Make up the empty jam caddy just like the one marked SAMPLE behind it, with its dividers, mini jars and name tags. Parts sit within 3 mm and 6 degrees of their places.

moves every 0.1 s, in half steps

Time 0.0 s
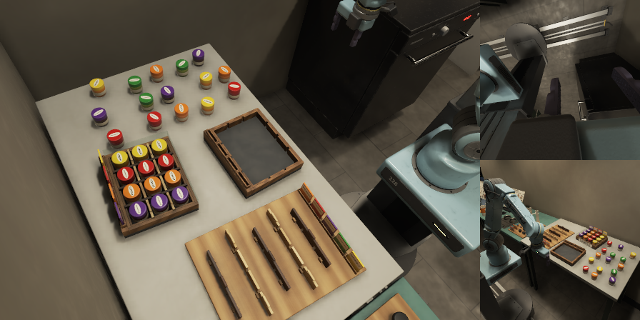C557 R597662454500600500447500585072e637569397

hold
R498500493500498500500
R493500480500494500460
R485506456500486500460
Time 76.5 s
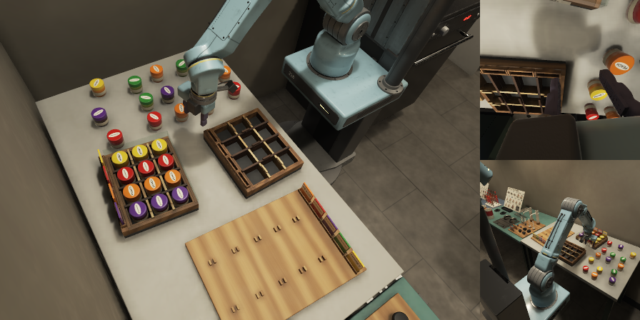C557 R487696402498600493425503566055e542592443

R369496485492472507500
R370500483492472507500
R375504484494472505500
R386508485494474505500
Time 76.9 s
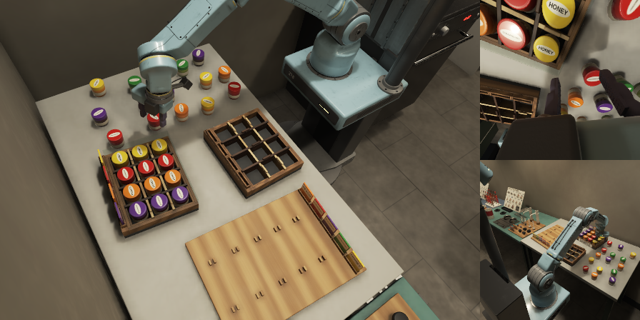C557 R460696399496599488412502548055e526607445

R398510486494478505500
R412516487494482505500
R428522489496488505500
R437526491498492503500
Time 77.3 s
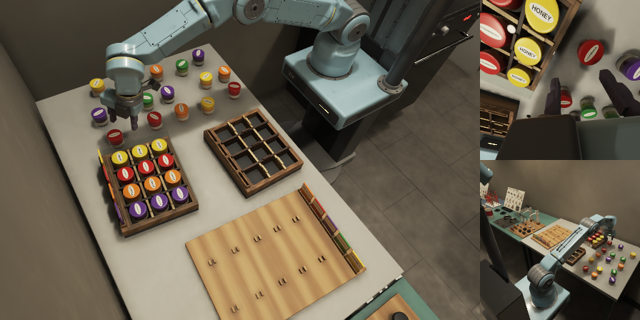C557 R442699397494599485407501537055e515626444

R452526491499494502500
R470528497499498502500
R487520498
R494512498
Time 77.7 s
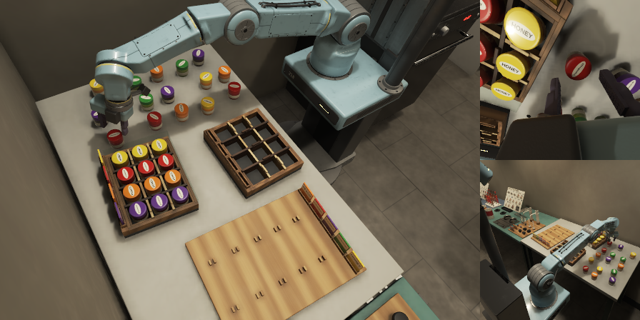C557 R436703396494598484407500536055e510641442

hold
hold
R500500500
hold
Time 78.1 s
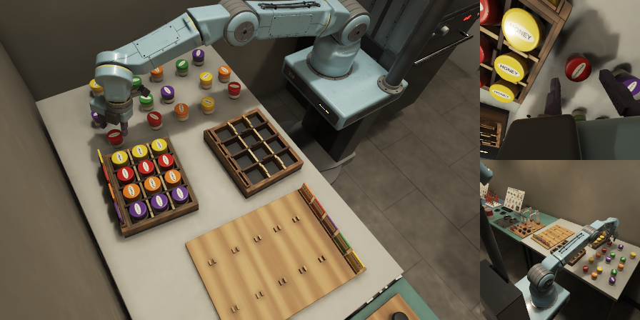C557 R436704396494598484407500536055e510642442

hold
hold
R494510498
R491520496
R495528496
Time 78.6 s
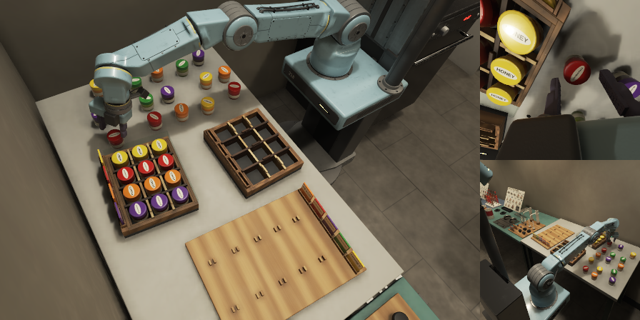C557 R435706396494598484407500536055e510646441

R498524499
R496518502
R493512502
R496504502
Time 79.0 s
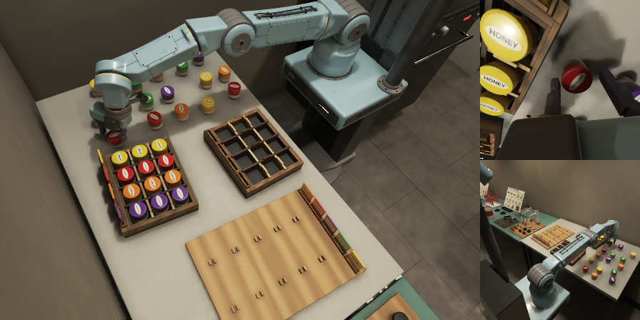C557 R434710396494598484407500536055e509650441

hold
hold
R500500500500500500478
hold
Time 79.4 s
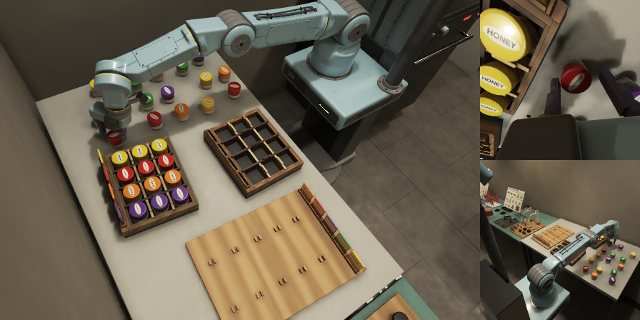C557 R434710396494598484407500536055e509650441

hold
hold
hold
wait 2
R500500500500500500490
